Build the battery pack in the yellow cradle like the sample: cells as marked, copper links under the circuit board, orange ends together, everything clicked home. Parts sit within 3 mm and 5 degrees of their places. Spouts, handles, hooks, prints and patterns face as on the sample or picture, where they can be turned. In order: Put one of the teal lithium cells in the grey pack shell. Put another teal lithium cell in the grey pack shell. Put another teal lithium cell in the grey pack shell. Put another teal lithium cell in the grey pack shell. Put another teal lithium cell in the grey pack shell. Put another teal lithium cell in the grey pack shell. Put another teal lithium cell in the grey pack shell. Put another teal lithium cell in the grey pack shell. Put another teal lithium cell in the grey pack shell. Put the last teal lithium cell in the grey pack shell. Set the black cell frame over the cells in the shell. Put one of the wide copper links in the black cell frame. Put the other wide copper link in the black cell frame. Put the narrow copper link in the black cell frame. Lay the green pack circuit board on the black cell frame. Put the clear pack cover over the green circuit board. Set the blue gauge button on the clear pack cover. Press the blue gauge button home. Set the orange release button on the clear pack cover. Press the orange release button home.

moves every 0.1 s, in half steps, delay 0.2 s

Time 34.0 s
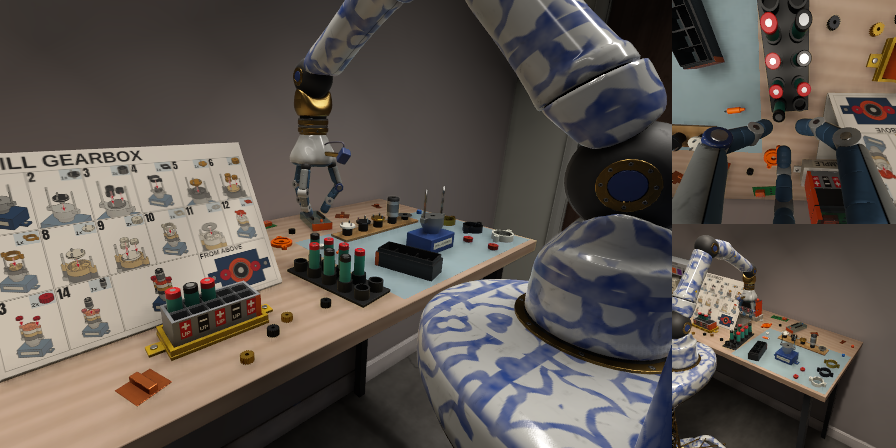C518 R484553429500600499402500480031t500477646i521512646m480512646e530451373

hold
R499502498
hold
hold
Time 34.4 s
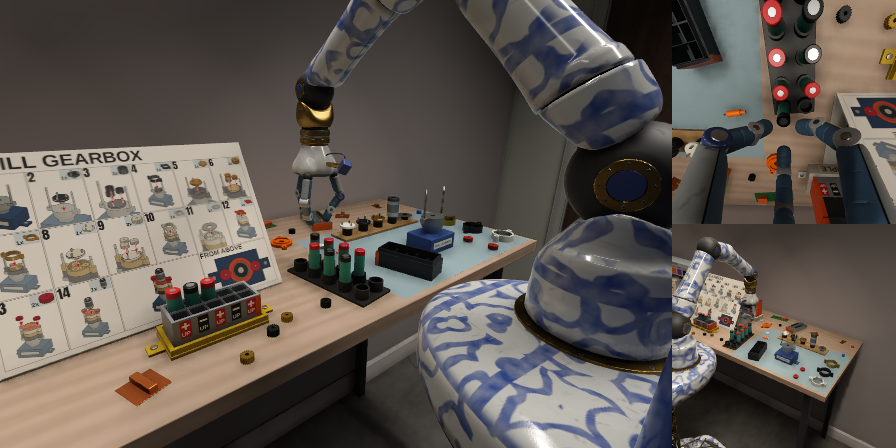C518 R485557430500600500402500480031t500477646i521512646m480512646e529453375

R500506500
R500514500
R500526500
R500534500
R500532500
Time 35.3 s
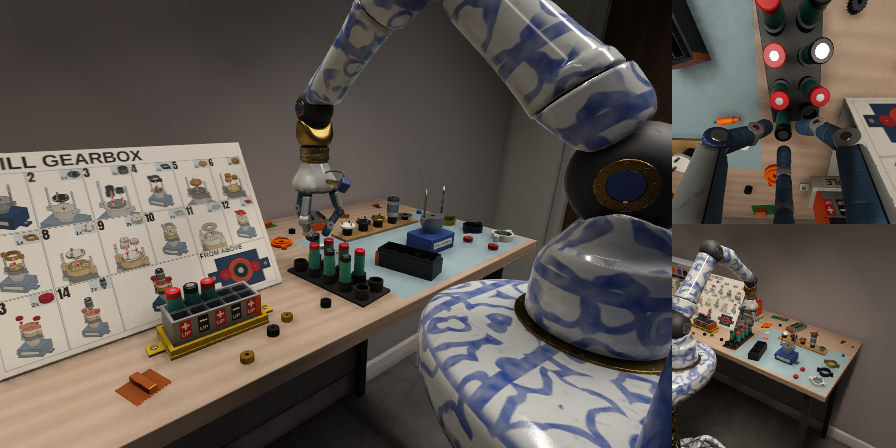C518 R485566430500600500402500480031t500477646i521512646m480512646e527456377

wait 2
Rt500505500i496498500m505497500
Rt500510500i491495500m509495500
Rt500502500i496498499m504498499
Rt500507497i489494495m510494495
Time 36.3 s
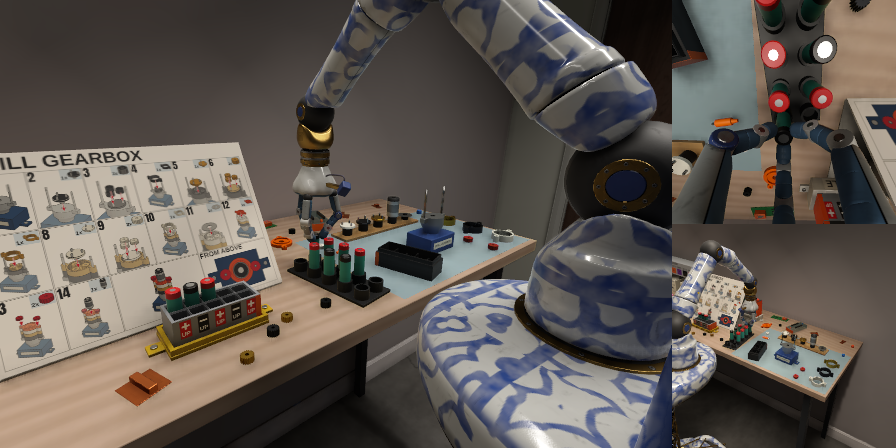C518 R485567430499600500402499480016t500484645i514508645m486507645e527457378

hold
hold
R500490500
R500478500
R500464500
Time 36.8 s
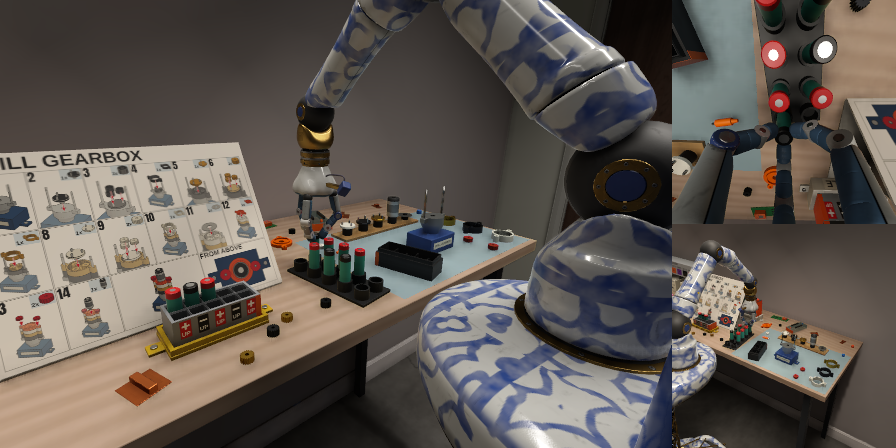C518 R485567430500600500402500480015t500484645i514508645m487507645e527457378

R500450500
R500436500
R501426497
R496428491499498498500
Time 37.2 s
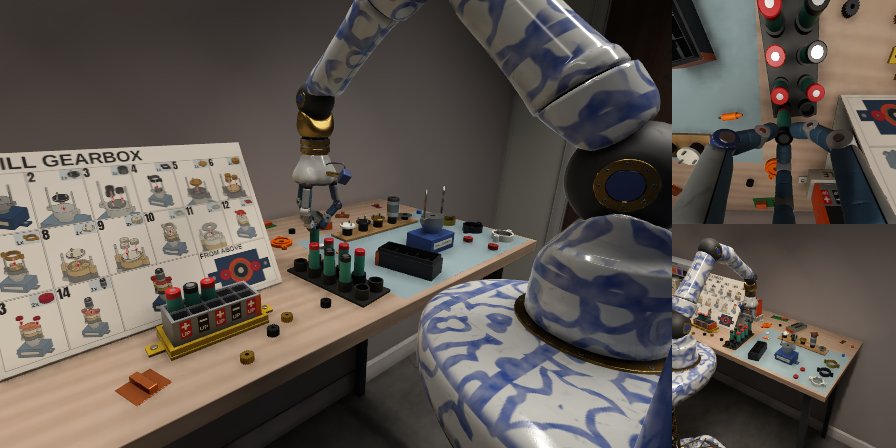C518 R484560430499600500402499480015t500484645i514508645m487507645e529454376

R489436478499496498500
R475446454500492500500
R461454434500488500500
R450466417500486500500
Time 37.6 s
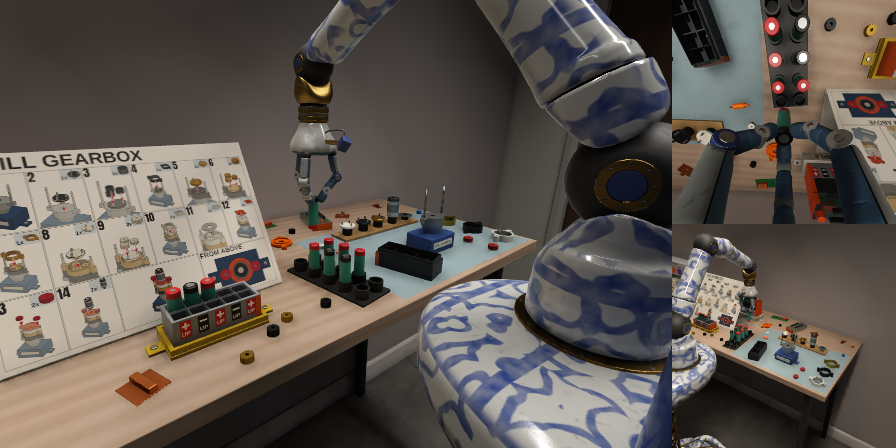C518 R483545428500600500402500479015t500484645i514508645m487507645e533449371

R443476404500484500500
R439484399500482500500e486492458
R436490398498482501500
R437498400498482501500
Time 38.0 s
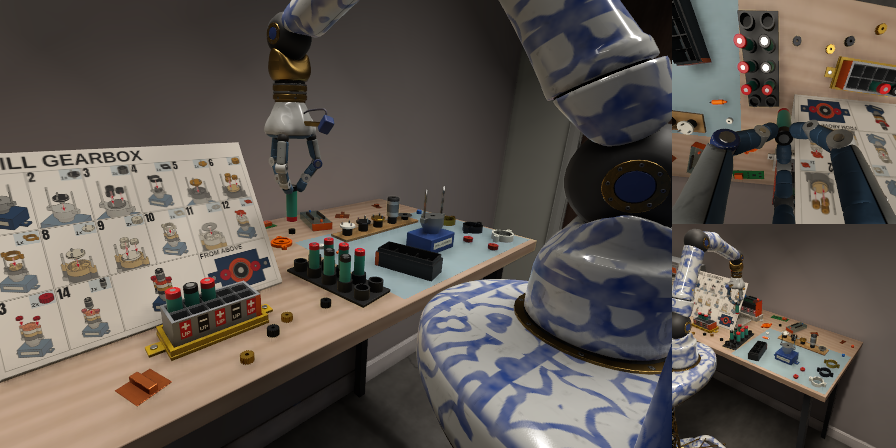C518 R473537410499600501405500469015t500484645i514508645m487507645e533445362

R442504402500484500500
R450514410500486500500
R457526423498488501500
R470538445498492501500
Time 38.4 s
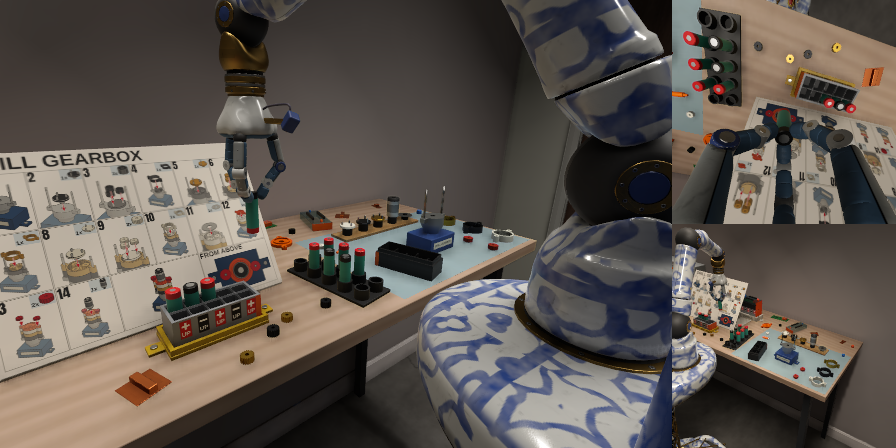C518 R459537389500600500410500457015t500484645i514508645m487507645e529445355

R483542468498494501500
R492534486
R496522495
R500510500
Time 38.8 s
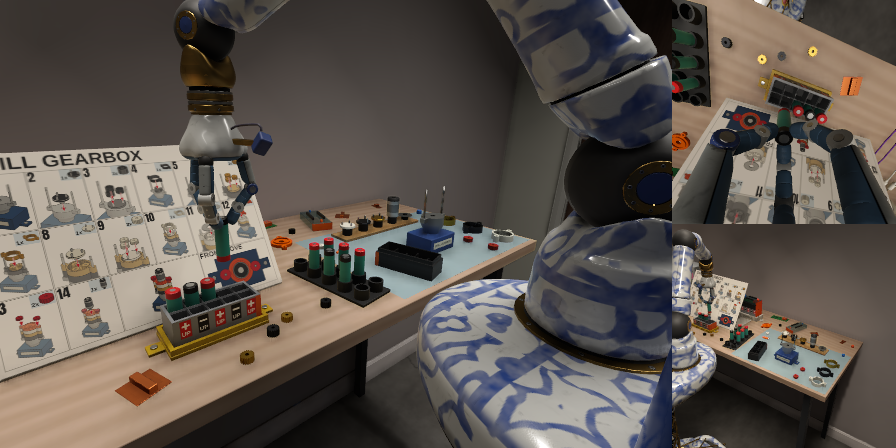C518 R452544376500600500413500451015t500484645i514508645m487507645e523448353

hold
hold
hold
R500506500
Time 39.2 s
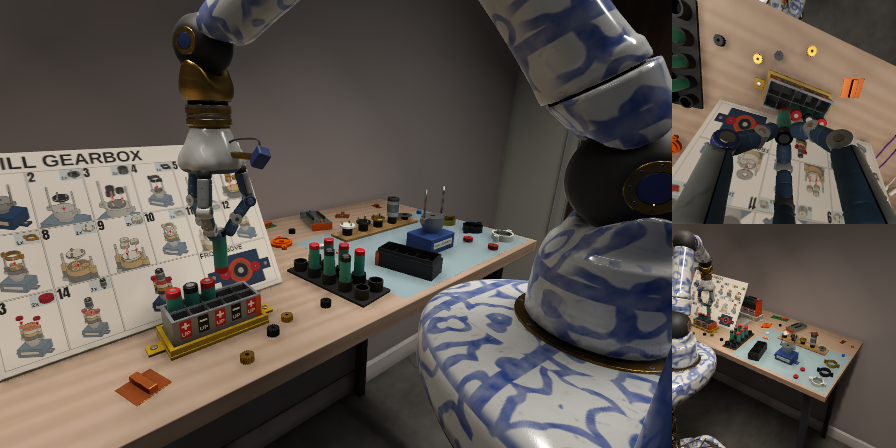C518 R451547375500600499413499450015t500484645i514508645m487507645e522449353

R501518502
R501534502499500498500
R500546500
R500554500
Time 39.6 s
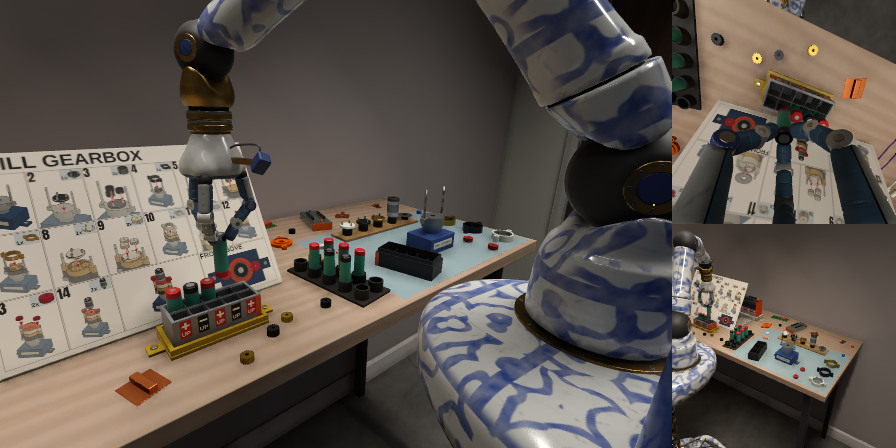C518 R451550376500600499413499450015t500484645i514508645m487507645e521449353

R500554500m518491489
R500546500
R500534500
R500522500
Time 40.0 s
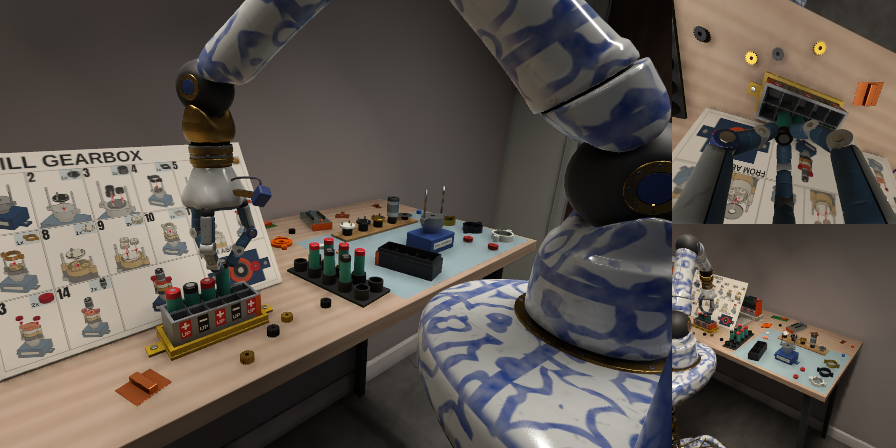C518 R451562376501600499413500450015t500484645i514508645m487508645e517453355

R500514500
hold
hold
hold
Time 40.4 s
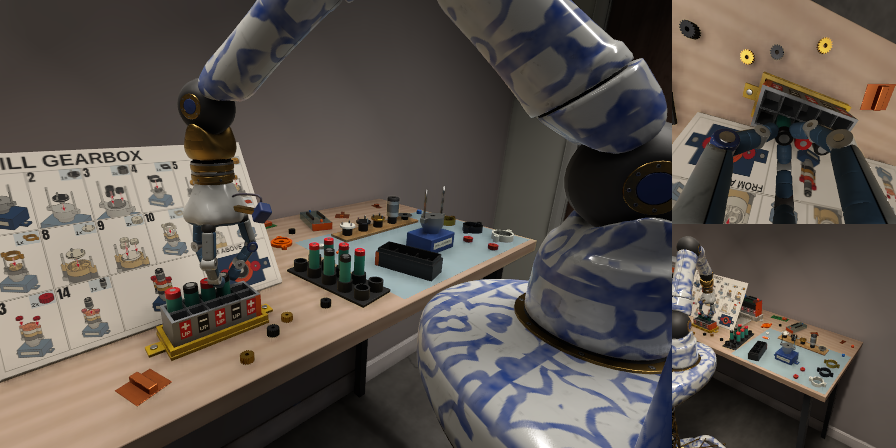C518 R451566376500600499413500450015t500484645i514508645m487508645e515455356

hold
Rt500511495i486492492m514493492
R500496500t500504499i495497498m505497498
Rt500499500i501500500m499500500
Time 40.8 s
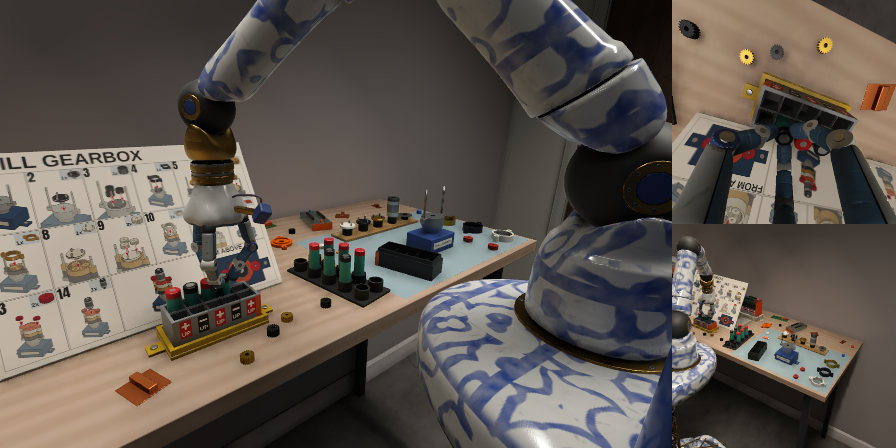C518 R451566376500600499413500450015t500484645i514508645m487508645e515455356

Rt500499500i501501500m499501500
Rt500498499i501501499m499501499
Rt500498499i501501499m499501499
Rt500496500i503502500m497502500
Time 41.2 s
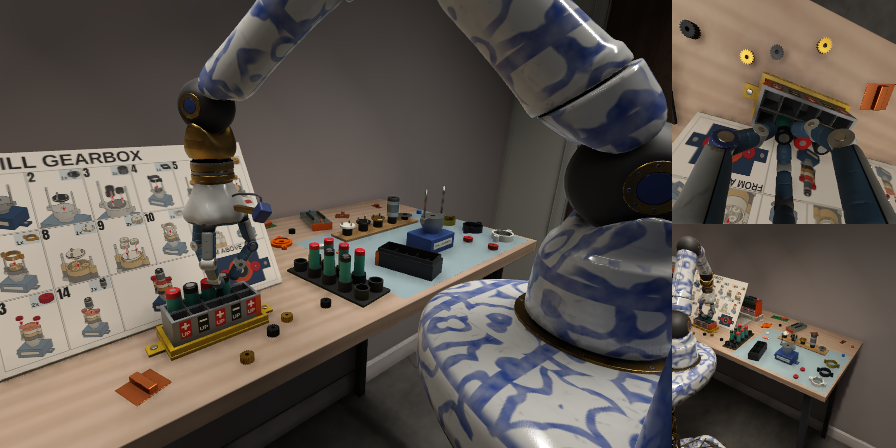C518 R451566376500600499413500450019t500482646i516509646m485509646e515455356

R503494501t500498500
R503486501t500498501m497502501
R503470501t500498501m497501501
R504452505i502501501m497501501
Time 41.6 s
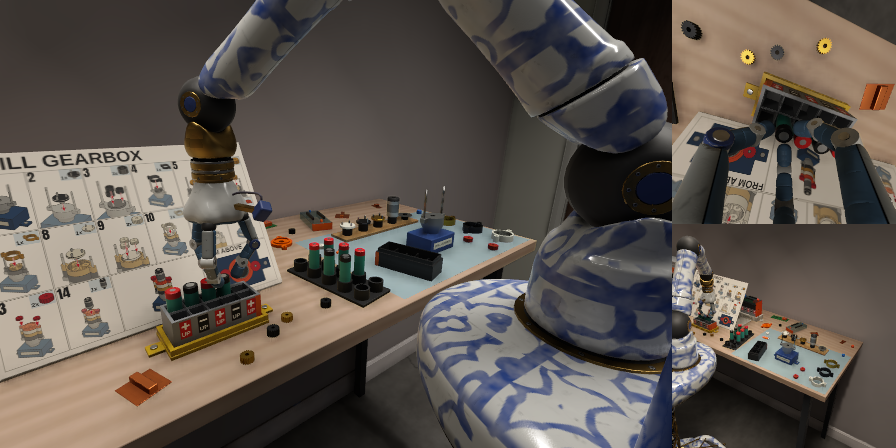C518 R452565376500600499413500450025t500479646i518510645m483510645e515455356

R513444516t500498500e527478492
R529444536
R546452557500498500500t500499500
R563462578
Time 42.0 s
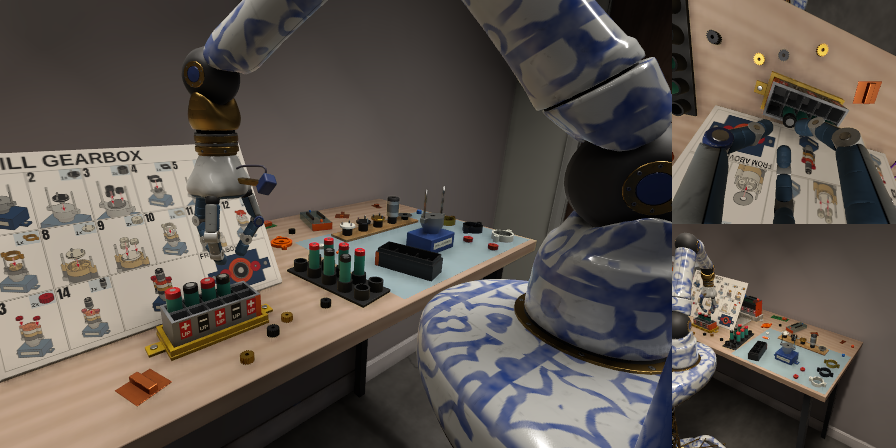C518 R453555378500600499413500450030t500477646i520511646m480511646e519451355

R574474589
R581482591501498497500
R584490592
R582496592502498499500
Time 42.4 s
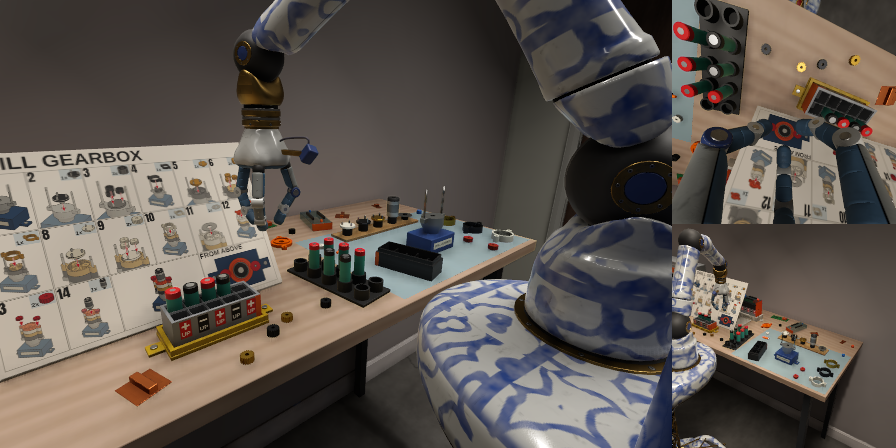C518 R468548395500600499414499449031t500476646i520511646m480511646e529446358

R576506590
R568518581
R551530564
R533540541
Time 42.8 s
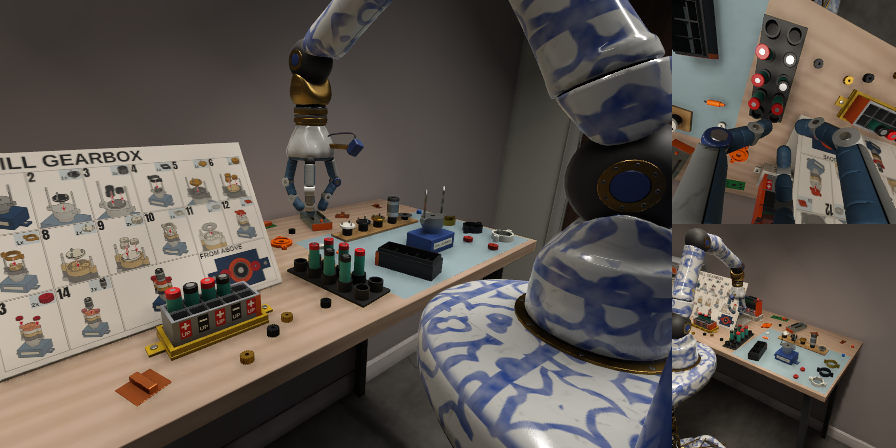C518 R485548415500600500414500448031t500476646i520511646m480511646e537444364

R518540523
R508532510
R501518502
hold
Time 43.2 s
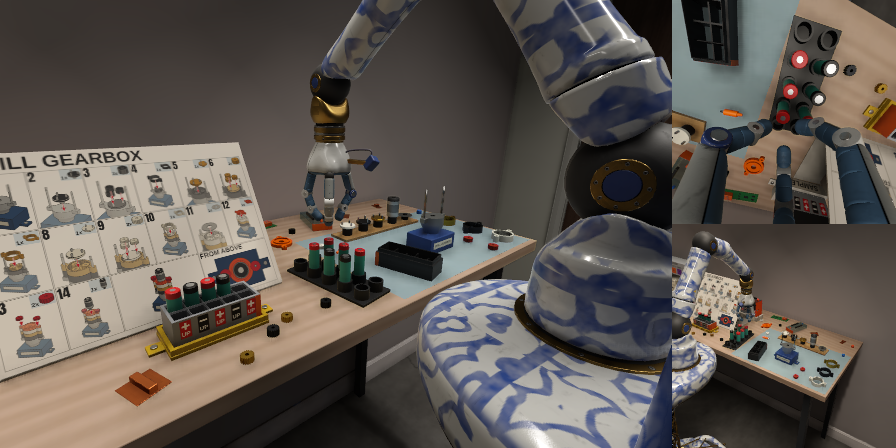C518 R492556423500600500414500448031t500476646i520511646m480511646e537447371

hold
hold
R500506500
R500514500500498500500
R500524500
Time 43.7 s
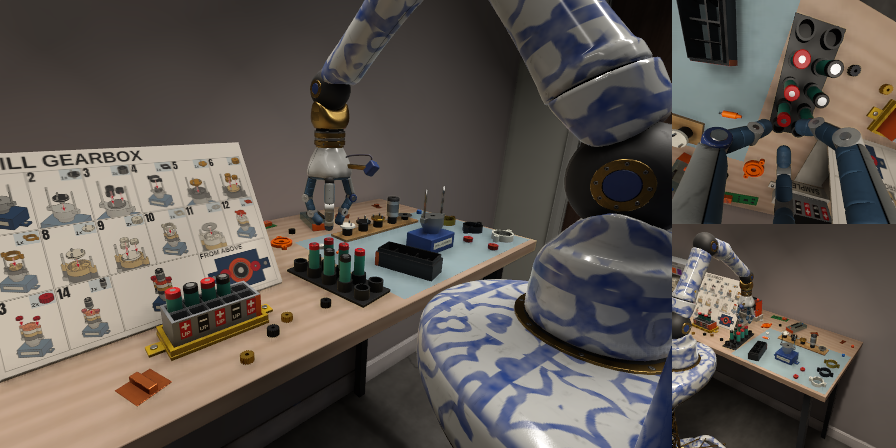C518 R492557423500600500414500448031t500476646i520511646m480511646e536448372

R500532500
R500534500
R502528499
R502518499
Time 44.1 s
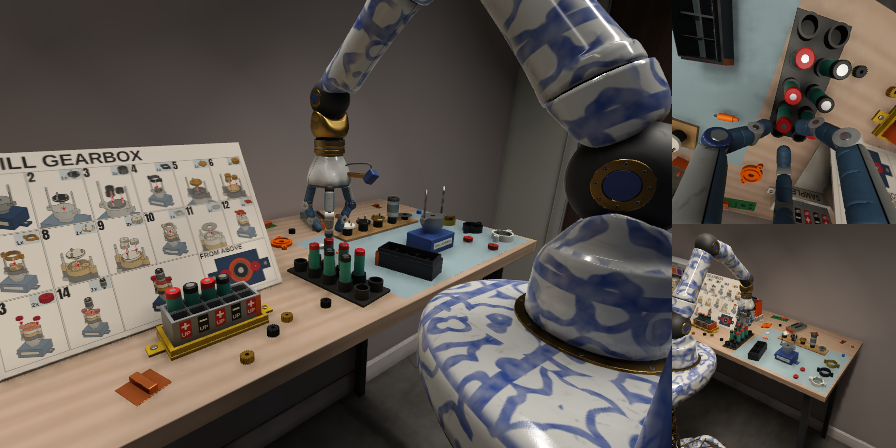C518 R492562423500600500415500447031t500476646i520511646m480511646e535449373

R500510500
R498504501
hold
R500500500
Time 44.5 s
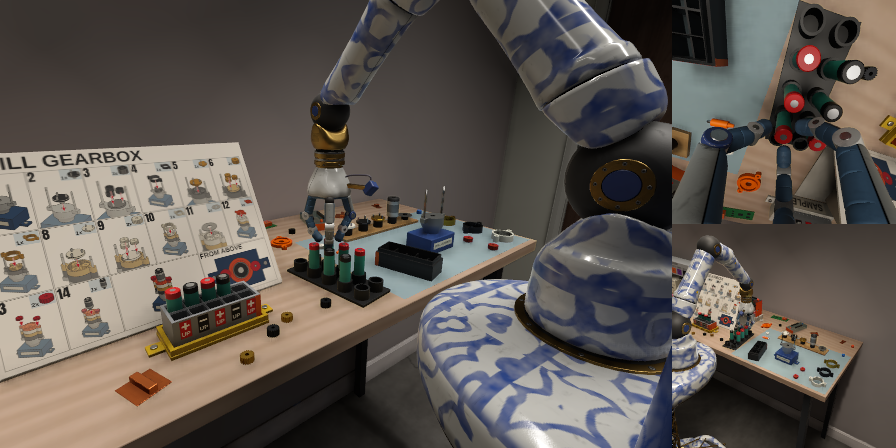C518 R492567423500600500415500448031t500476646i520511646m480511646e533451375

hold
Rt500502500i498499500m502499500
Rt500508500i493496500m507496500
Rt500503500i498499500m502499500
Rt500506497i492496496m509495496
Rt500503500i497499500m503498500
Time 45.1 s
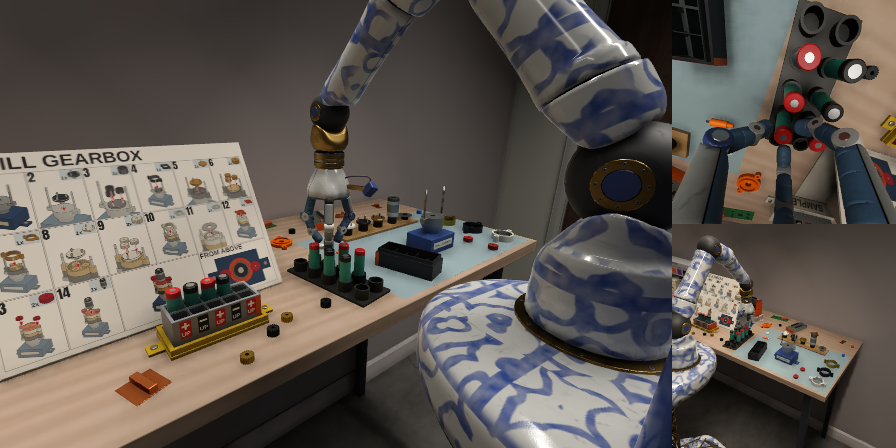C518 R492567423500600500415500448026t500479647i518510646m482510647e533451375

Rm503499501
Rt500502499i497498498m503498498
Rt500508495i489493493m511493493
Rt500514492i482489488m518490488
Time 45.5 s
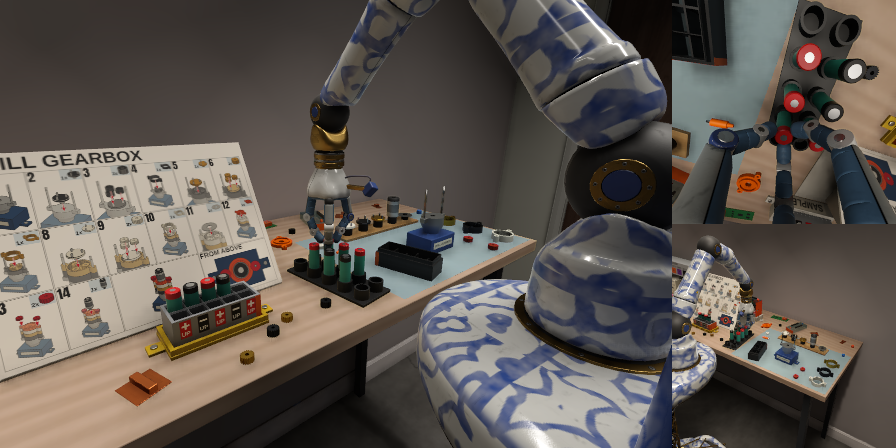C518 R492567423500600500415500448018t500483647i515509646m486508647e533451375

hold
Rt500513494i484490490m516491490
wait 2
R502488499
R502476499e504490488
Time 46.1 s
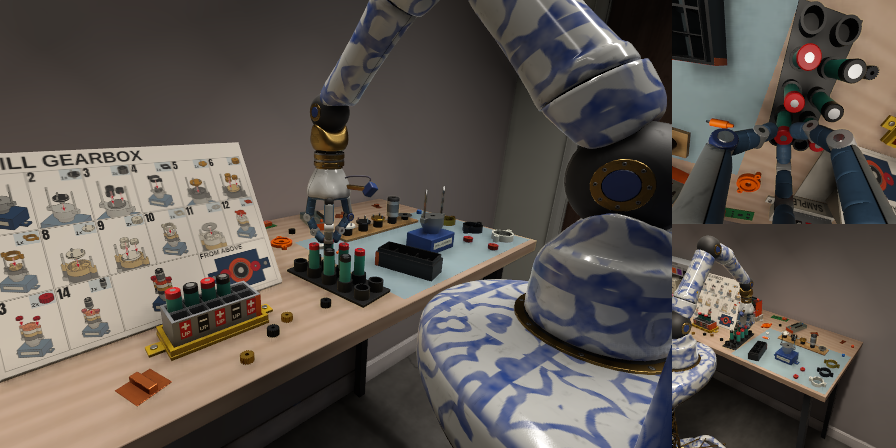C518 R492567423500600500415500448015t500484645i514508645m487507645e533451375

R500460500e508486482
R499448498e516482481
R502432499e521478477
R501424497
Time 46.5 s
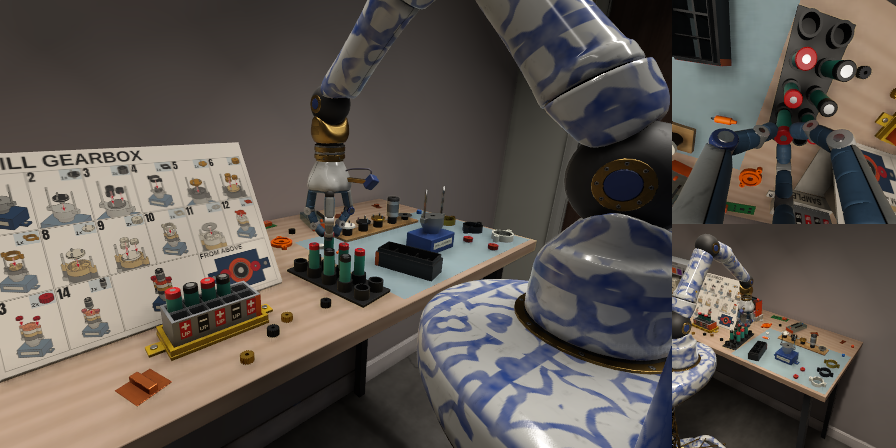C518 R492562423500600500415500448015t500484645i514508645m487507645e534449373

R491428488
R481440473
R461450451500498500500
R444460430
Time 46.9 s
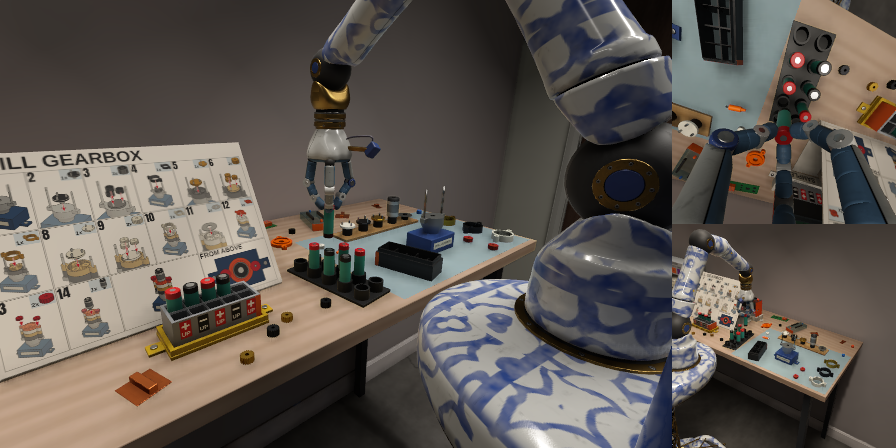C518 R492547422500600500415500448015t500484645i514508645m487507645e539444367

R430472416500498500500
R422482411500496500500
R419492409
R418500408498496501500
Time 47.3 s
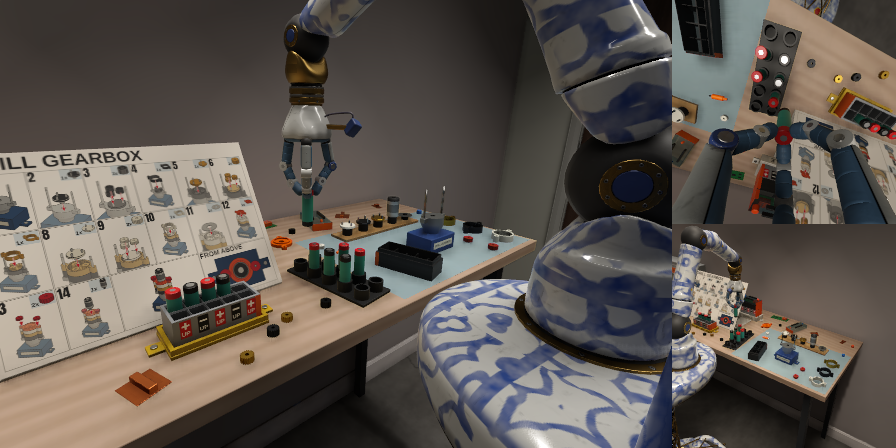C518 R480538408500600501416500446015t500484645i514508645m487507645e538442360

R428508415
R440520425
R456532444498498501500
R473540465
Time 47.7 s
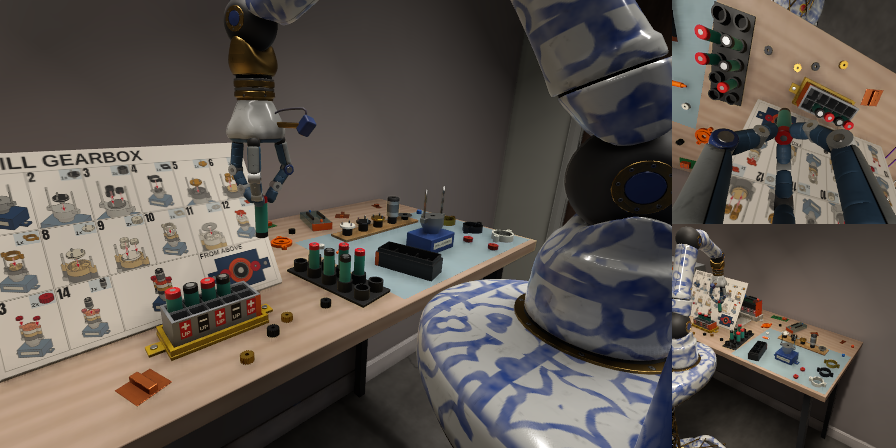C518 R462538388500600501417501444015t500484645i514508645m487507645e531444356

R489534483
R498524494501500502500
R500512500
hold
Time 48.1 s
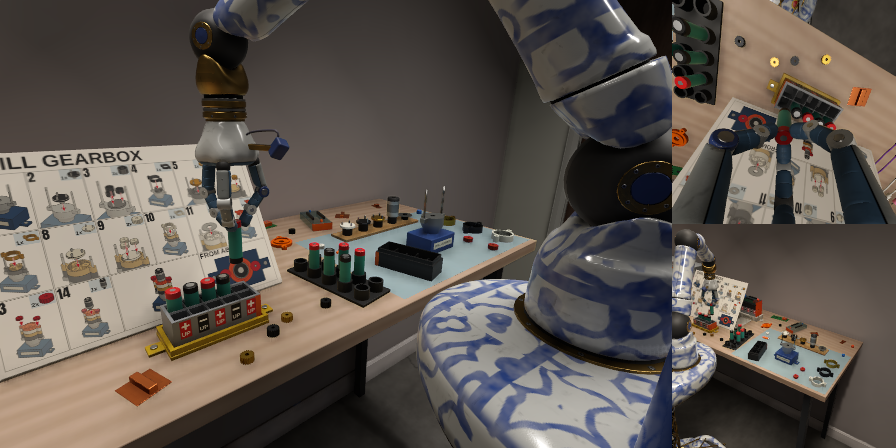C518 R456546380501600500418500443015t500484645i514508645m487507645e525447355

hold
hold
hold
hold
R502506499
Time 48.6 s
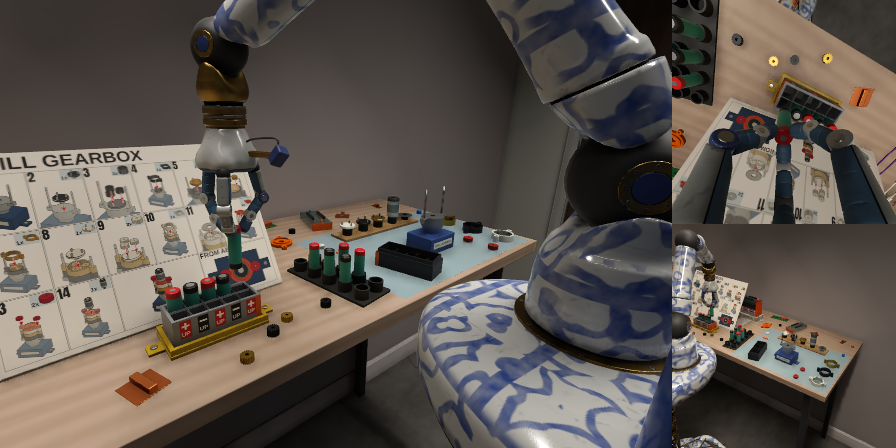C518 R456547380500600500418500443015t500484645i514508645m487507645e525447355

R504516499501500497500
R502532499
R499546498
R500554500e477518501
